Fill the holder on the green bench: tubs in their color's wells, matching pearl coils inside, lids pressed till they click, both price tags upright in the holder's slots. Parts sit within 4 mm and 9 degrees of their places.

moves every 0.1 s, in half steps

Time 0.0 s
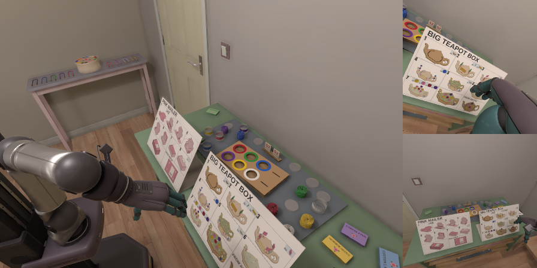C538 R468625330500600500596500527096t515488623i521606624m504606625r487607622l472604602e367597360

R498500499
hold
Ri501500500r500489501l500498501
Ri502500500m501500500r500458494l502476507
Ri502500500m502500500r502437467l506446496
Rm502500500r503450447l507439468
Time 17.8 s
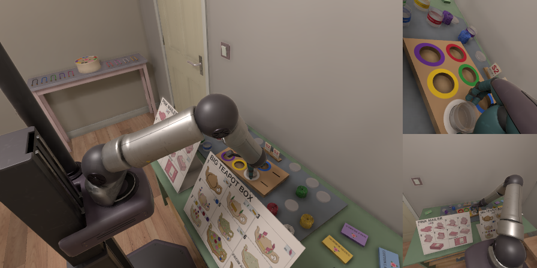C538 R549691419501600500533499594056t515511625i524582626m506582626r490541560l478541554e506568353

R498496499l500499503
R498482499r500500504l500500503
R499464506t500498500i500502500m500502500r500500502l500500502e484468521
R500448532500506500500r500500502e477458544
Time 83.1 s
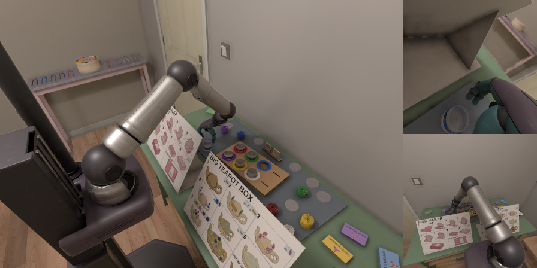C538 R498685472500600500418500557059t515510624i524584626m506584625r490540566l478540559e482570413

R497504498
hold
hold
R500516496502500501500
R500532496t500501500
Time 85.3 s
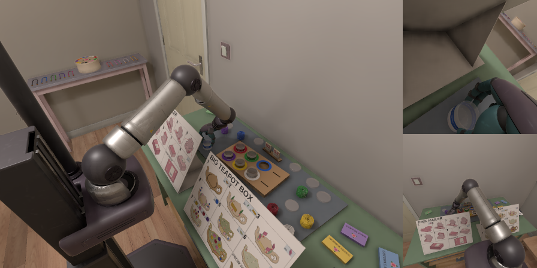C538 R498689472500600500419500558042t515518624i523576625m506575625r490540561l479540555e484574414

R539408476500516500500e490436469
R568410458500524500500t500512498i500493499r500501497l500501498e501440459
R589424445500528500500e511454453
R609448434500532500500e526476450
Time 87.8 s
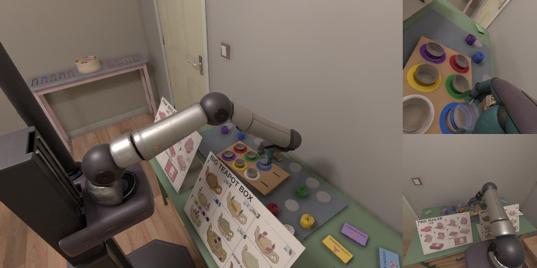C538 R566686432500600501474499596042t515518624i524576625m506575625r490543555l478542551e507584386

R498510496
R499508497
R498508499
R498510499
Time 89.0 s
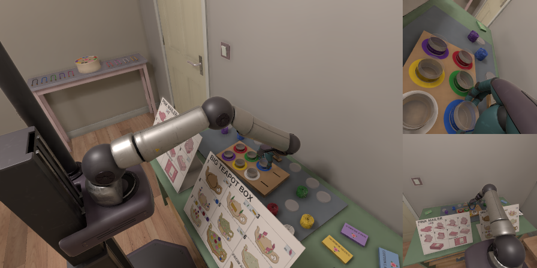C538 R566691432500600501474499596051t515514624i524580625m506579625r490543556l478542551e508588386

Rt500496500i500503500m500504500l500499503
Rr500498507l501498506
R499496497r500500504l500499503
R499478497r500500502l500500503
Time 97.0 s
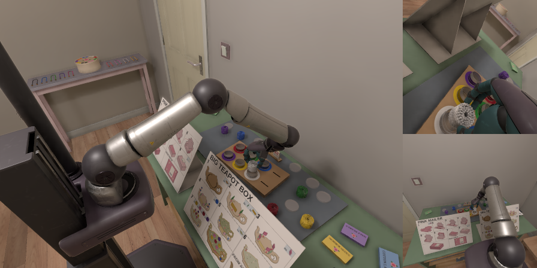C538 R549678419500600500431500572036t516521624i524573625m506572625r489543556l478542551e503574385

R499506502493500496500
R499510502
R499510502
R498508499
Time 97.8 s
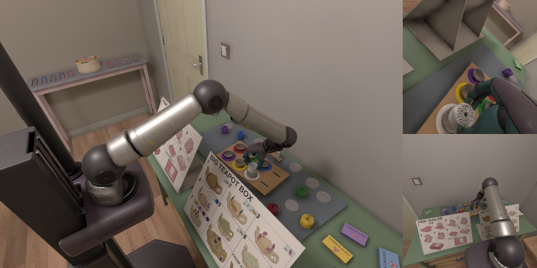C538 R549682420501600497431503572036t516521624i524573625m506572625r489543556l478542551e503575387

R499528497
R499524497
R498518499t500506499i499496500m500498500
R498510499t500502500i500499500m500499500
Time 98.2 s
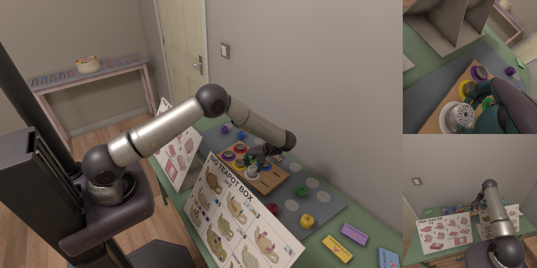C538 R549686419501600497431503572036t516521624i524573625m506572625r489543556l478542551e504578387

Rt500499500i500501500m500501500
Rt500497500i500503500m500503500
Rt500495500i500505500m500505500
Rt500494500i500506500m500507500r500498503l500498504
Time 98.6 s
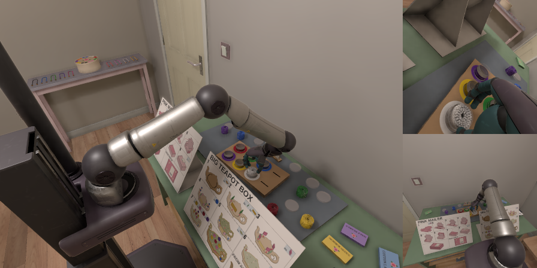C538 R549687419501600497431503572042t516518624i524576625m506575625r489543556l478542551e505579387

Rt499496500i500503500m500505500r501497504l500499503
Rr500498506l501498506
R499496497
R501482491r500500503l500500503
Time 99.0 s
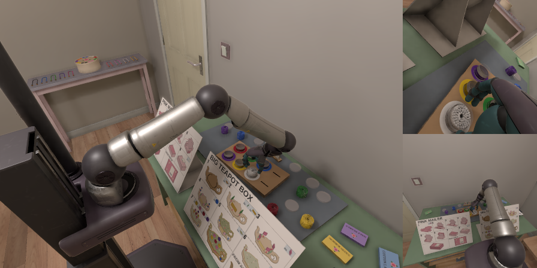C538 R549687419501600497431503572050t515514624i524580625m506580625r490540562l479539557e505579387

R504468481t500498500i500502500m500502500r500500502l500500502
R512460447r500500502
R523464412t500498500r500500502
R529474381502500501500r500500502l501500501e517492445
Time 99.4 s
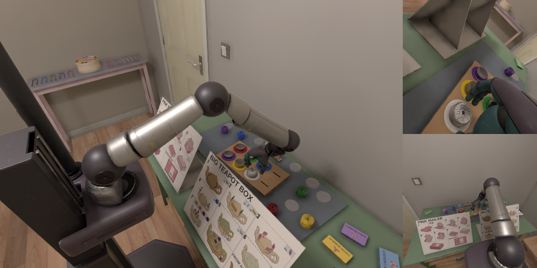C538 R551681413502600497431503572054t515513624i524581625m506581625r490540565l478539559e505575383

R534486365e521504438
R534494360503500502500e526516434
R536502361e526524430
R533514367e528536435
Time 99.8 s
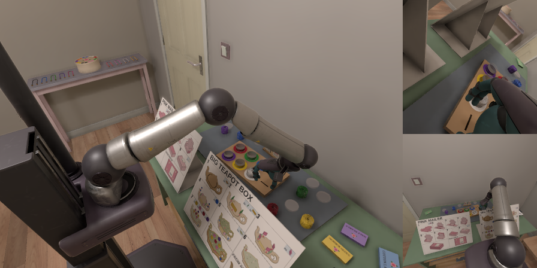C538 R557680391501600499431501572054t515512624i524581625m506582625r490540566l479539559e508576372

R529526381502500501500
R521534411
R512536442
R504526472
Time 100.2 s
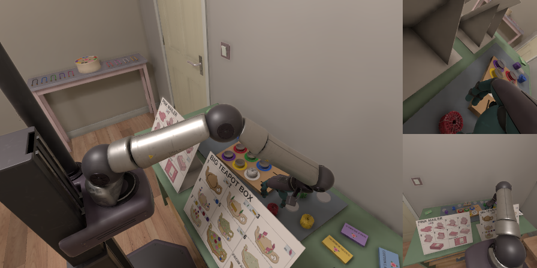C538 R561685374500600500431500572054t515512624i524581625m506582625r490540566l479539559e511583364

hold
hold
hold
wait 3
R498498503
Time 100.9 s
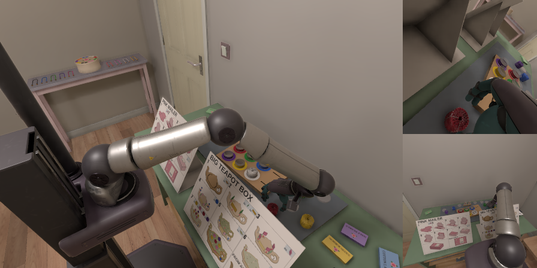C538 R561687373500600500431500572054t515512624i524581625m506582625r490540566l479539559e512584363

hold
hold
hold
hold
R499512497
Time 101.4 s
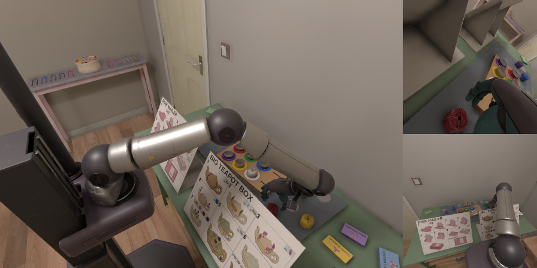C538 R561687374500600500431500572054t515512624i524581625m506582625r490540566l479539559e512584363

R499526497t500501500
R499536497502500501500t500505500i500498500m500497500r500500499
R498534499t500503500i500497500r501500500
R498524499t500505500r500500499
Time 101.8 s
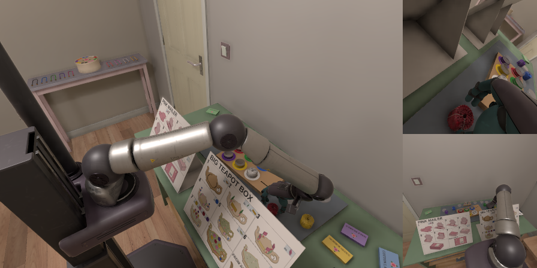C538 R561692373500600500431500572049t515515624i524579625m506579625r490540566l479539559e513588362

Rt500499500r500500501
Rt500499500
Rt500504500i500495500m500495500
hold
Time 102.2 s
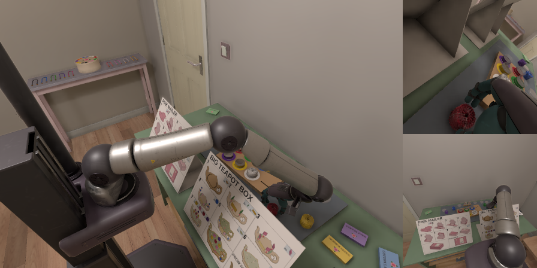C538 R561693373500600500431500572044t515517625i524576625m506576625r490540566l479539559e513590362

Ri500495500m500495500
Rt500504500i500495500m500495500
Rt500504500i500495500m500495500
Rt500504499i499498499m500499499r500500499
Rt500509498i499497499m500498499r500500497l500500498
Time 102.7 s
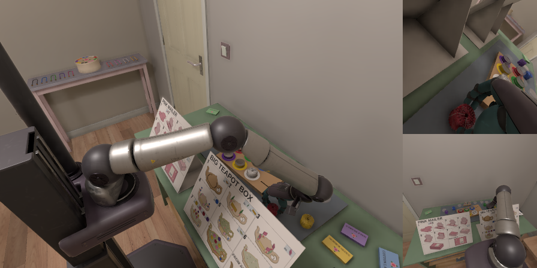C538 R561693373500600500431500572038t515519625i524572626m506572626r490540566l479539559e513589362

Rt501514497i499495499m500496498
R498494499r500500497l501500497
R497478501i499492499m500493498r500500497
R497454505r500500497l501501498
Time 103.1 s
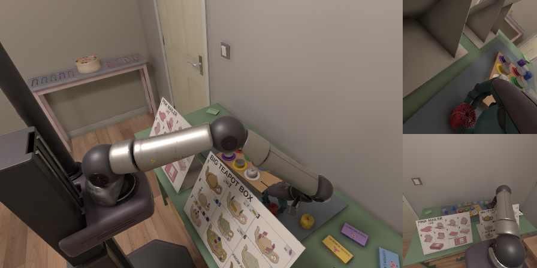C538 R561692373500600500431500572036t515522624i524573625m506572625r490540563l479539556e513589362

R492426526500504500500r500500497l500500498
R487406550500506500500r500500497l500500498
R479408585500510500500e468420544
R471424610500512500500r500501497l500501498e466430559
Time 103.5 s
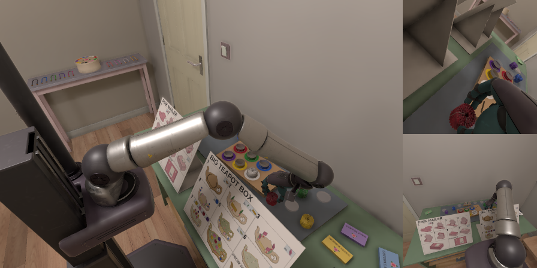C538 R560680380500600500433500574036t515521624i523572626m506572625r490540559l479540554e510578365

R467450631500512500500
R464470639500514500500
R464486643500514500500r499501499l500501499
R464492643500514500500
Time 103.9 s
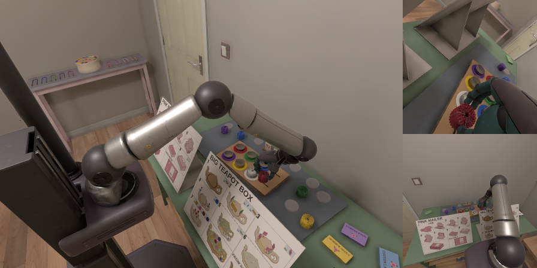C538 R555673402500600500439500579036t515521624i523572626m506572625r490541557l479541552e505570376

R464498643500514500500e474492566
R463498645500514500500r500501499l500501499e474498566
R464498643500514500500e473502567
R464498643500514500500e473506563
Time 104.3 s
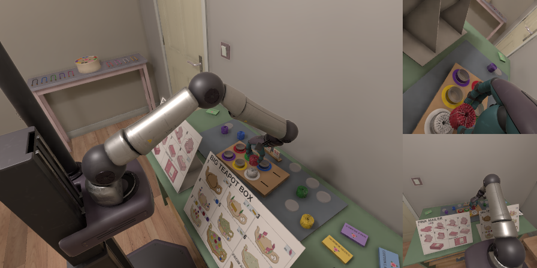C538 R550673426500600499445500584036t515521624i523572626m506572625r490542556l478542551e500569386

R464500643503514499500e475512564
R464504643503514499500
R465508637503512499500
R469514627500510500500
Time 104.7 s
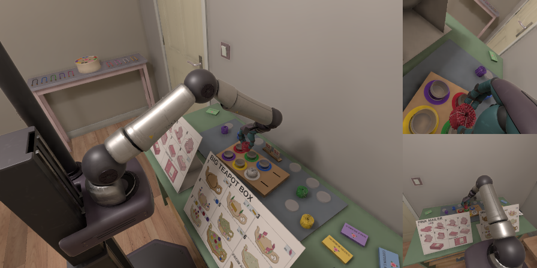C538 R545674449499600500452500588036t515521624i523572626m506572625r490542556l478542551e496571397

R474522598500508500500
R483524566
R491520532
hold
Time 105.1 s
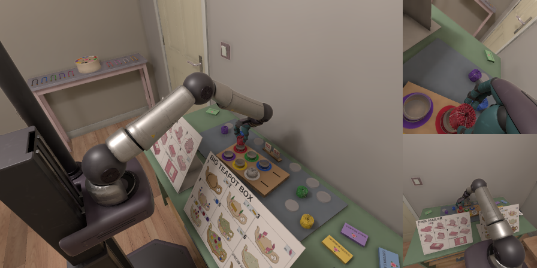C538 R541678463499600499455500589036t515521624i523572626m506572625r490542556l478542551e495576403

hold
hold
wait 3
R500498496
hold
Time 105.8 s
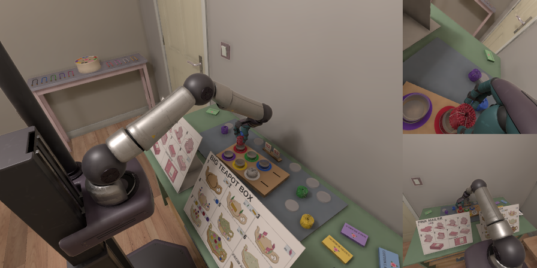C538 R541678463499600500455500589036t515521624i523572626m506572625r490542556l478542551e495577403

hold
R499502495
R499508495
R498512496
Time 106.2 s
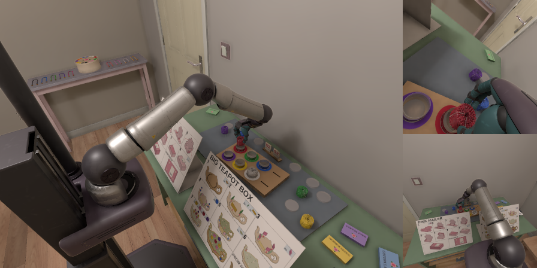C538 R541679463499600500455500589036t515521624i523572626m506572625r490542556l478542551e495577403

R498516496
R499518497
R499522497
R499526497
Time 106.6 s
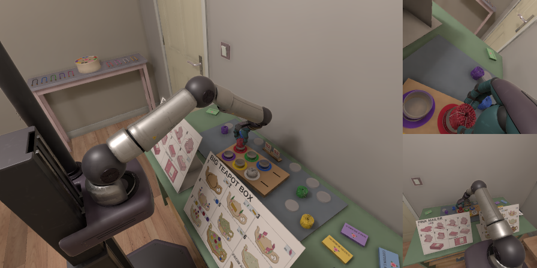C538 R541682463499600500455500589036t515521624i523572626m506572625r490542556l478542551e496579403

R499526497
R499522497
R499518497t500509498i500495499m500496499r500501500
Rt500503500i500498500m500499500
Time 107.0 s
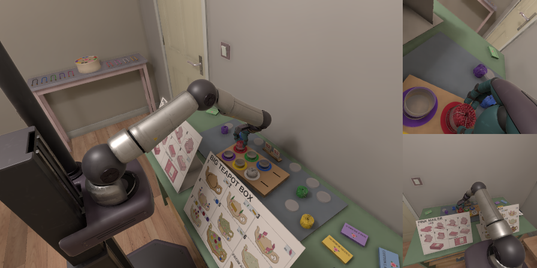C538 R541686463499600500455500589036t515521624i524572626m506572625r490542556l478542551e497582403

R498504499t500499500i500501500m500501500r500499500
Rt500497500i500503500m500503500r500499500
Rt500496500i500505500m500505500
Rt500494500i500507500m500507500r500500503l501498502
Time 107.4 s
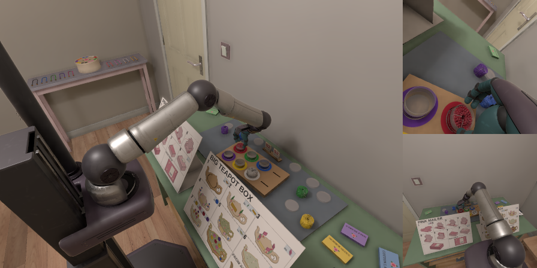C538 R541687463499600500455500589044t515517624i524577626m506576625r490542556l478542551e497583403

R499498497t500496500i500505500r500499503l500499503
Ri500502500r500499507l500499504
R499496497l500499503
R496482502l501497504
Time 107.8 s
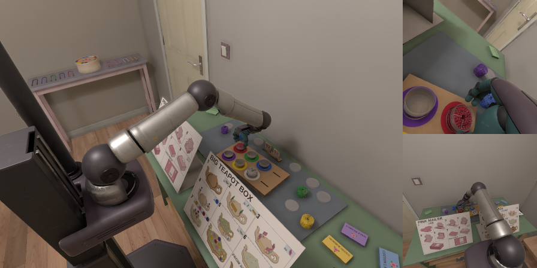C538 R541687463499600500455500589051t515514624i524580626m506580625r490540563l478540555e497582403

R492466514500502500500t500498500i500502500m500502500r500500502l501498503
R479460545500506500500r500500502e474482525
R466464580500510500500r500500502l500500502e464492542
R454476609500514500500
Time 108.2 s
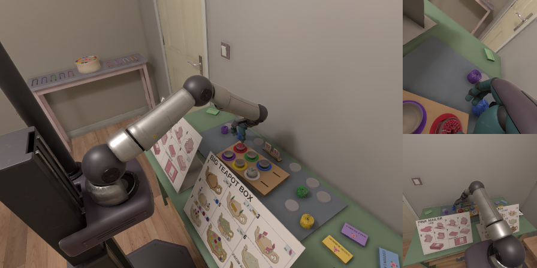C538 R538681471499600500458500591054t515512624i524582626m506582625r490540565l479538559e494580406

R447484624501518498500l500501501
R445494628501518498500
R444502627501518498500
R447514622501518498500
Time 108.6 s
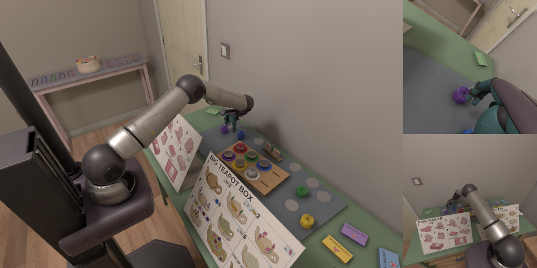C538 R530680493500600500467500594054t515512624i524582626m506582625r490540566l479539559e487583416

R452524608501516498500
R464532579501512498500
R477534549
R490526522
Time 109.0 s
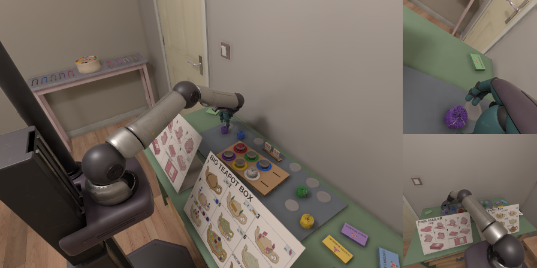C538 R524686506500600499473501596054t515512624i524582626m506582625r490540566l479539559e482591423

hold
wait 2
R498498496
hold
hold
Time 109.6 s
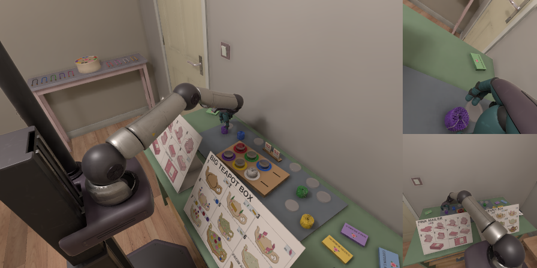C538 R524687506501600500474500596054t515512624i524582626m506582625r490540566l479539559e482594423

R499510497502502501500
R501524498t500501500
R500534496t500505500i500498500m500498500
R500532496499500502500t500502500i500497500m500497500
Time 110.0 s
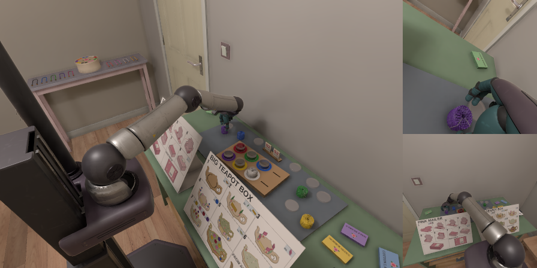C538 R524691507500600500474500597051t515515624i524581626m506581625r490540566l479539559e482596423

R499520497t500505500
R499510497t500499500i500499500m500500501
Rt500499500i500499500m500499500
Rt500504500i500494500m500494500
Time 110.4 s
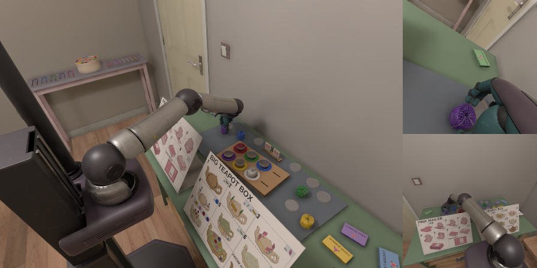C538 R524693507499600500474500597049t515515624i524579626m506579625r490540566l479539559e483599423

Rt500507500i500490500m500489500
Rt500504500i500494500m500495500
Rt500504500i500495500m500495500
Ri499497499m500499499
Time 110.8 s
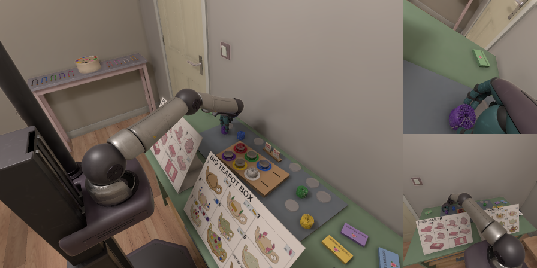C538 R524693507499600500474500597038t515519625i524572626m506571626r490540566l479539559e483599423

Rt501509499i499495499m500497499r500500498l500500498
R499494497t501514497i499494498m500496498r500500497l501500497
R498478496
R499454490t501514497i499492498m500494498r500500497l501501498e493462500
